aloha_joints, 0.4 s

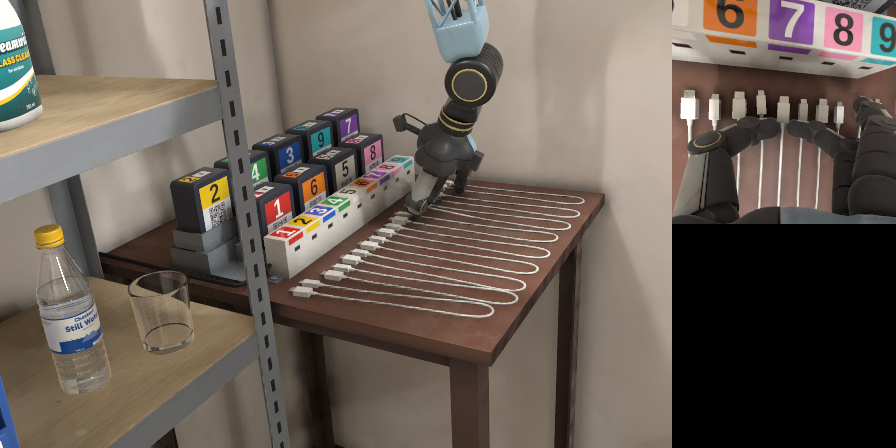R joints 17 77 -17 107 -24 -34 102, 607 -329 15, 41 -18 -90, -11 -98 14, 8, tips 0 -18 159, 30 98 175, 0 13 161, -30 105 172. Torso joints 820. Base. Camera 191 823 484, 43 -82 -37, -90 -43 -9
[0.294, 1.351, -0.288, 1.873, -0.420, -0.586, 1.773, 0.05, 0.000, -0.018, 0.159, 0.030, 0.098, 0.175, 0.000, 0.013, 0.161, -0.030, 0.105, 0.172, 0.820, 0.000, 0.000, 0.000]

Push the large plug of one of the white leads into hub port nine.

[0.149, 1.294, -0.349, 1.830, -0.321, -0.236, 1.770, 0.00, 0.000, -0.001, 0.148, 0.030, 0.095, 0.177, 0.000, -0.013, 0.143, -0.030, 0.096, 0.176, 0.820, 0.000, 0.000, 0.000]
